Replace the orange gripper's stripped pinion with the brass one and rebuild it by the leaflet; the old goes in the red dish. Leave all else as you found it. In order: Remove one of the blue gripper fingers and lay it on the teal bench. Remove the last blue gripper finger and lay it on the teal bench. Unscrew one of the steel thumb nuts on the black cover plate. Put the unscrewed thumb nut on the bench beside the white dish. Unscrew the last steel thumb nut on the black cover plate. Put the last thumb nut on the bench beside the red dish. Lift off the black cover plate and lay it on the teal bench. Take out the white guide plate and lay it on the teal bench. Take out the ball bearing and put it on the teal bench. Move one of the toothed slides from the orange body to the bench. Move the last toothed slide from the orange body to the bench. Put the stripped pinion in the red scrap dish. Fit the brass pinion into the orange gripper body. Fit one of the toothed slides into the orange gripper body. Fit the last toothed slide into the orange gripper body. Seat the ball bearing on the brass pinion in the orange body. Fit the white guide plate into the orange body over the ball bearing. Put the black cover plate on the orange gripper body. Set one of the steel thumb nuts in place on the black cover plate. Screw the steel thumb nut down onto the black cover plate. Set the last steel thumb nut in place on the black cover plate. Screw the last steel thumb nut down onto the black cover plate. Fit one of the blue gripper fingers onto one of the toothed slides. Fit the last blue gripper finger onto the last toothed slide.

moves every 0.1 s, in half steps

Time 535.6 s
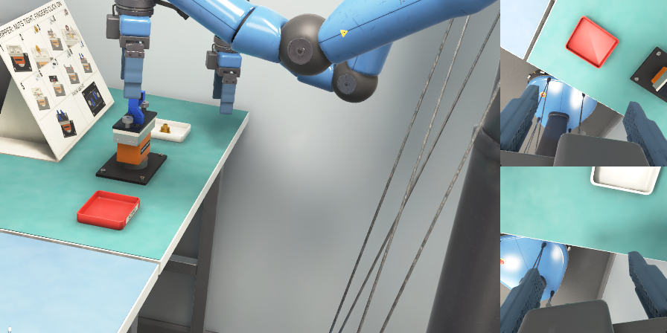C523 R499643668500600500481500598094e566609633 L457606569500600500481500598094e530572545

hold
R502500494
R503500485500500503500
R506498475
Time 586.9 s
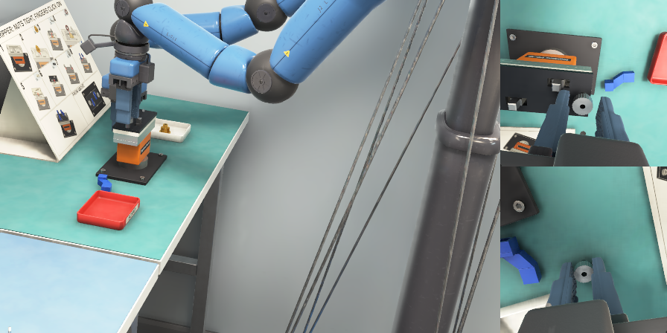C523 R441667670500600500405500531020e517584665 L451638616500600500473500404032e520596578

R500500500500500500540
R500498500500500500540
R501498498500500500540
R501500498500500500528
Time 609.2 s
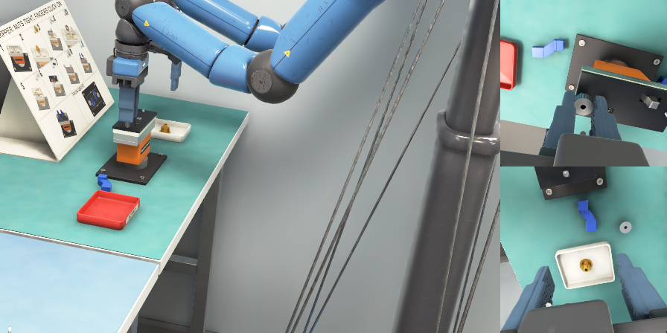C523 R460635666500600499402500518070e537598663 L451638616500600500513500599021e520596578

L500498500500382500500
L500498500500382500500
L500498500500384500500
L500498500500384500500
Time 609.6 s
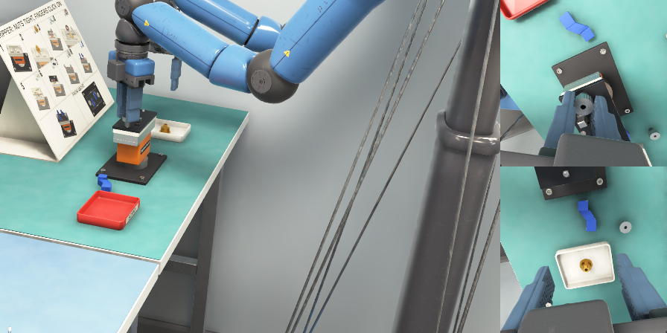C523 R460635666500600499402500518070e537598663 L451638616500600500423500564021e520596578

L500498500500382500500
L500498500500382500500
L500498500500384500500
L500498500500384500500
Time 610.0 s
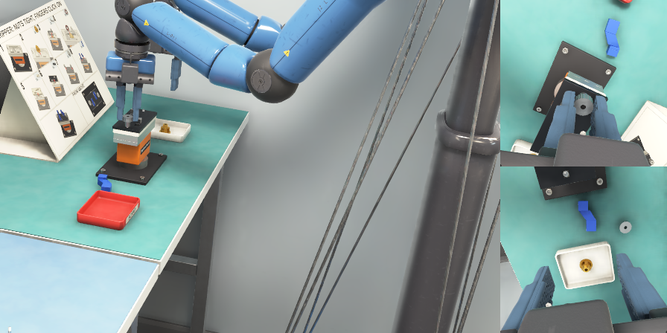C523 R460635666500600499402500518070e537598663 L451638616500600500402500479021e520596579

L500498500500384500500
L500498500500390500500
L500498500500432500500
L500498500500478500500
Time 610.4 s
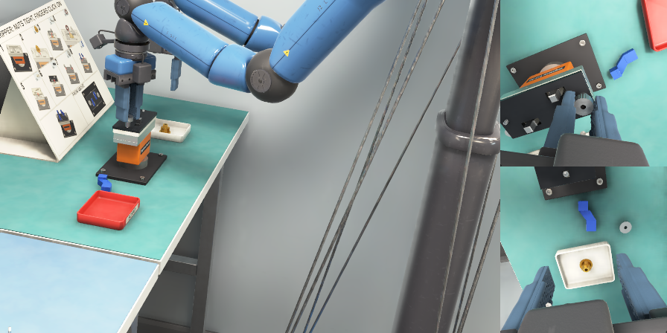C523 R460635666500600499402500518070e537598663 L451638616500600500433500425021e520596579

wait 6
L500496500500500500510
L500496500500500500507
hold
hold
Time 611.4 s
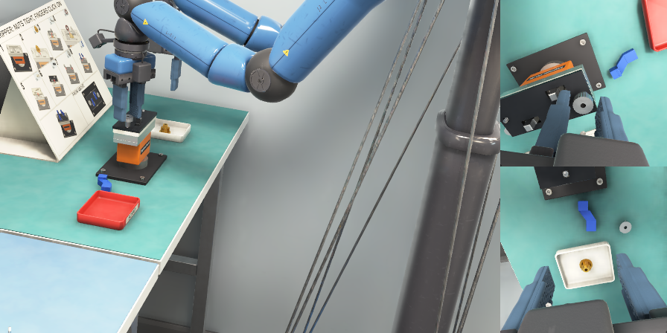C523 R460635666500600499402500518070e537598663 L451638616500600500433500425031e519596579

L503500500500526500500
L503502500500574500500
L500502500500606500500
L500500500500614500500
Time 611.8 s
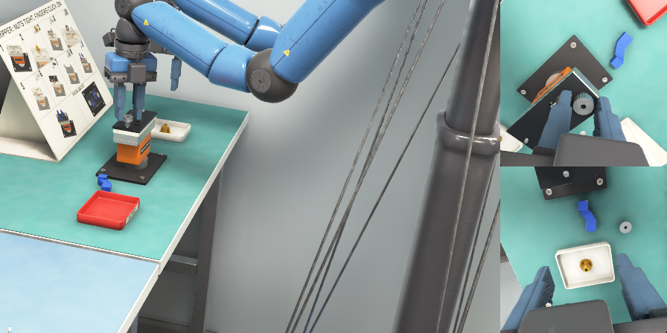C523 R460635666500600499402500518070e537598663 L451638616500600500411500455028e520596579

L500498500500616500500
L501500498500618500500
L501500498500618500500
L500498500501616498500
